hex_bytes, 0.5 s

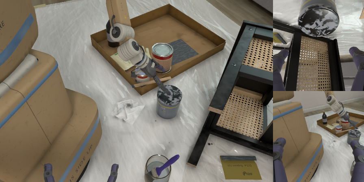R -120 504 208, -11 20 97, 98 18 8, 126, tips 0 -74 146, 0 74 147. L 129 718 695, 66 75 5, -7 0 100, 123, tips 0 70 146, 0 -69 147. Camera 942, 0 75 66, 100 0 0

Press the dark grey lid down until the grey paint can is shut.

8008008018008008000008008008008008008007747FC5A48008008000CB8007EC7FD800800800
